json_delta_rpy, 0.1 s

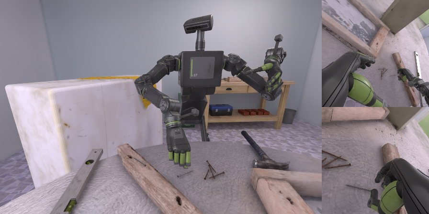R 652 -211 47, 0 0 -100, 98 20 0, 6, tips 17 32 106, 18 63 108, 7 44 74, -10 40 66, -21 39 60. L 462 145 335, 13 -91 -40, -85 -31 42, 96, tips 15 12 123, 21 -106 124, 4 -106 125, -13 -107 122, -28 -104 102. Camera 1111 -287 395, -96 1 -27, 1 100 -2

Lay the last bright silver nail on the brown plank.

{"right": {"position": {"x": -0.7, "y": 2.0, "z": -6.1}}}
